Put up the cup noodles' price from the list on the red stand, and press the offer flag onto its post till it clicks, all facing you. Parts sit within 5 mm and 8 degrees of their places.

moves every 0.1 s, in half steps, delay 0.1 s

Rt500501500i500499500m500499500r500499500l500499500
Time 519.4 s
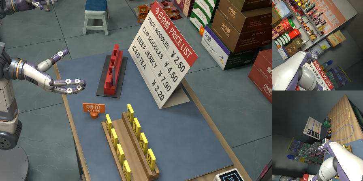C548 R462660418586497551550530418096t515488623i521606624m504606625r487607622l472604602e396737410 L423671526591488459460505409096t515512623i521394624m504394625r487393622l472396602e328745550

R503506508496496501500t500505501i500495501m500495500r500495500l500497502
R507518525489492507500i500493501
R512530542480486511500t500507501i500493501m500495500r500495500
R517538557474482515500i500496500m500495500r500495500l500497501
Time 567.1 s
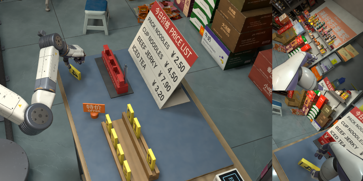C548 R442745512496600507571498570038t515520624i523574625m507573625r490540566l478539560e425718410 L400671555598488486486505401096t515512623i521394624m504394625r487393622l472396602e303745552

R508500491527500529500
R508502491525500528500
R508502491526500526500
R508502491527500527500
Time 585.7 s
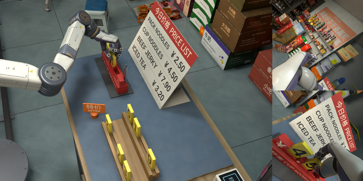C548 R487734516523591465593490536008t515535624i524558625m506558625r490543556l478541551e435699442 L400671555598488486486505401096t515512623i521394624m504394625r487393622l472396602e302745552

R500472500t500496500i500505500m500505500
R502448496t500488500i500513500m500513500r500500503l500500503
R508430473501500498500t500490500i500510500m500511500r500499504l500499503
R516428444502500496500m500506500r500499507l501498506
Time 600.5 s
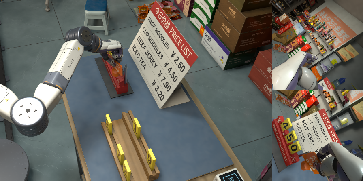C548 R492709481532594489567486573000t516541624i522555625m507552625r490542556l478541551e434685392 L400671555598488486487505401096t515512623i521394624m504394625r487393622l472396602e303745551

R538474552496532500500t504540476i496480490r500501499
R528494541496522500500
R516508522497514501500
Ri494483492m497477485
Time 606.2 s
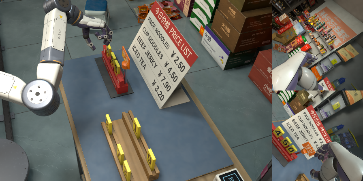C548 R476689481526594478585489552038t515520624i524573625m507573625r490540566l478539560e439679403 L400671555598488486486505401096t515512623i521394624m504394625r487393622l472396602e303745552

hold
hold
hold
hold
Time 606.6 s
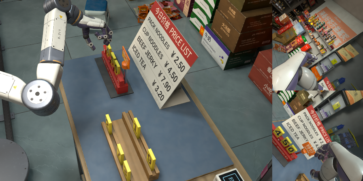C548 R476689481526594478585489552038t515520624i524573625m507573625r490540566l478539560e439679403 L400671555598488486486505401096t515512623i521394624m504394625r487393622l472396602e303745552

hold
hold
hold
hold
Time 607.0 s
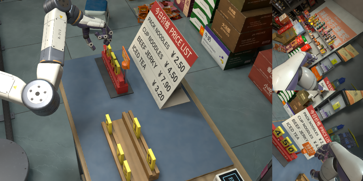C548 R476689481526594478585489552038t515520624i524573625m507573625r490540566l478539560e439679403 L400671555598488486486505401096t515512623i521394624m504394625r487393622l472396602e303745552

done
